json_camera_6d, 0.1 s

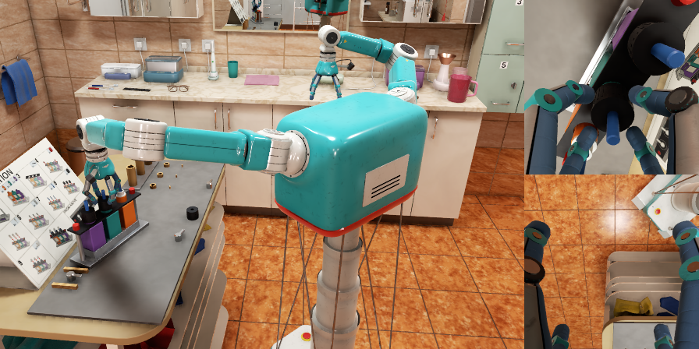R 241 -310 1767, 0 89 46, -77 29 -57, 126, tips 0 -73 123, 72 0 123, 0 72 123, -72 0 123. L -464 66 1361, -1 89 46, -66 34 -67, 44, tips 0 29 123, 29 0 123, 0 -29 123, -29 0 123. Base. Camera 868, 0 -88 -47
{"right": {"position": [0.241, -0.310, 1.767], "rotation": [0.640, 0.359, -0.680, -0.769, 0.294, -0.568], "gripper": 0.126, "thumb": [0.000, -0.073, 0.123], "index": [0.072, 0.000, 0.123], "middle": [0.000, 0.072, 0.123], "ring": [-0.072, 0.000, 0.123]}, "left": {"position": [-0.464, 0.066, 1.361], "rotation": [0.748, 0.311, -0.587, -0.664, 0.337, -0.668], "gripper": 0.044, "thumb": [0.000, 0.029, 0.123], "index": [0.029, 0.000, 0.123], "middle": [0.000, -0.029, 0.123], "ring": [-0.029, 0.000, 0.123]}, "base": [0.000, 0.000, 0.000]}

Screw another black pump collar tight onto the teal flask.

{"right": {"position": [0.241, -0.310, 1.767], "rotation": [0.640, 0.358, -0.680, -0.769, 0.294, -0.568], "gripper": 0.126, "thumb": [0.000, -0.073, 0.123], "index": [0.072, 0.000, 0.123], "middle": [0.000, 0.072, 0.123], "ring": [-0.072, 0.000, 0.123]}, "left": {"position": [-0.465, 0.066, 1.362], "rotation": [0.970, 0.122, -0.211, -0.243, 0.443, -0.863], "gripper": 0.045, "thumb": [0.000, 0.028, 0.123], "index": [0.029, 0.000, 0.123], "middle": [0.000, -0.029, 0.123], "ring": [-0.028, 0.000, 0.123]}, "base": [0.000, 0.000, 0.000]}
